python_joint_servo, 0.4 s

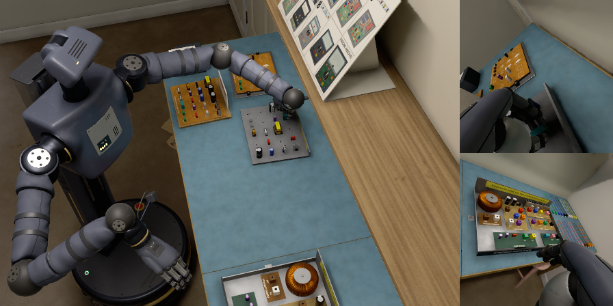R joints 68 57 -47 113 -119 92 -136, 544 -277 224, 0 0 -100, 100 0 0, 96, tips 15 -12 123, 21 106 124, 4 106 125, -13 107 122, -28 104 102. L joints 73 56 -82 66 59 -111 138, 503 549 35, -2 2 -100, 66 -75 -3, 7, tips 15 -35 124, 24 -58 125, 6 -57 125, -9 -40 64, -21 -39 57. Torso joints 635. Base. Camera 1069 -729 1486, -35 53 -77, 87 50 -6
right.servo_j([1.194, 1.002, -0.814, 1.980, -2.080, 1.603, -2.373])
right.gripper.move(0.096)
right.move_thumb(0.015, -0.012, 0.123)
right.move_index(0.021, 0.106, 0.124)
right.move_middle(0.004, 0.106, 0.125)
right.move_ring(-0.013, 0.107, 0.122)
right.move_little(-0.028, 0.104, 0.102)
left.servo_j([1.273, 0.986, -1.428, 1.160, 1.031, -1.935, 2.413])
left.gripper.move(0.007)
left.move_thumb(0.015, -0.035, 0.124)
left.move_index(0.024, -0.058, 0.125)
left.move_middle(0.006, -0.057, 0.125)
left.move_ring(-0.009, -0.040, 0.064)
left.move_little(-0.021, -0.039, 0.057)
torso.move(0.635)
base.move(0.000, 0.000, 0.000)

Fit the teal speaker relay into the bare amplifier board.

left.servo_j([1.289, 0.993, -1.420, 1.173, 1.029, -1.959, 2.406])
left.gripper.move(0.000)
left.move_thumb(0.017, -0.057, 0.116)
left.move_index(0.022, -0.047, 0.121)
left.move_middle(0.006, -0.047, 0.120)
left.move_ring(-0.010, -0.040, 0.059)
left.move_little(-0.021, -0.040, 0.055)
